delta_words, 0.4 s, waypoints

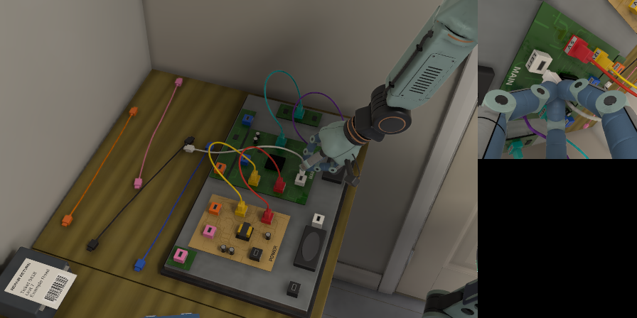R 156 985 822, -54 83 15, -79 -56 25, 0, tips 0 -7 146, 7 3 147, -8 3 146. Base. Camera 1907, 0 76 65, 100 0 0

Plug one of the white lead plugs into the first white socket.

R left 1 down 11 near 1 tipaway 2 ccw 1 tipleft 2t500505498i493496495m507498496 B500500500
